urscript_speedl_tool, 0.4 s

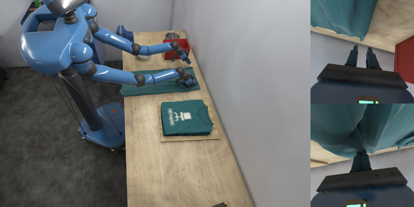R 359 1086 990, 67 73 13, -14 -5 99, 4. L 328 1035 1211, 67 74 3, -14 9 99, 28. Base. Camera 1991, 2 81 58, 100 -3 0

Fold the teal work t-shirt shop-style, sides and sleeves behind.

speedl(in_tool([-0.023, 0.011, -0.018, -0.01, -0.04, 0.04]), a=5) # right
rq_move(241) # right
speedl(in_tool([0.000, 0.000, 0.000, 0.00, 0.00, 0.00]), a=5) # left
rq_move(179) # left
set_base([0.000, 0.000, 0.000])
